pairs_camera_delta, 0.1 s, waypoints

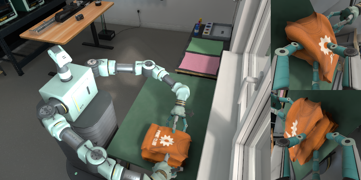R 166 388 1063, 33 -4 94, -17 98 10, 64, tips 0 -39 147, 35 20 147, -35 21 147. L 230 241 1182, -23 96 -12, -28 -18 -94, 71, tips 0 43 147, 38 -23 146, -38 -22 146. Base. Camera 1094, -9 -73 -68

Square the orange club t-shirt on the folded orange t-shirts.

R: position x=-2 y=-1 z=-4 rotation rx=-1.0 ry=-0.3 rz=+0.4 grip=-8 thumb thumb_x=+0 thumb_y=+3 thumb_z=+0 index index_x=-5 index_y=-2 index_z=+0 middle middle_x=+4 middle_y=-3 middle_z=+0 | L: position x=+0 y=+1 z=+0 rotation rx=+0.2 ry=+0.1 rz=-0.1 grip=+1 thumb thumb_x=+0 thumb_y=+0 thumb_z=+0 index index_x=+0 index_y=+2 index_z=+0 middle middle_x=+0 middle_y=-1 middle_z=+0 | base forward=+0 left=+0 turn_left=+0.0
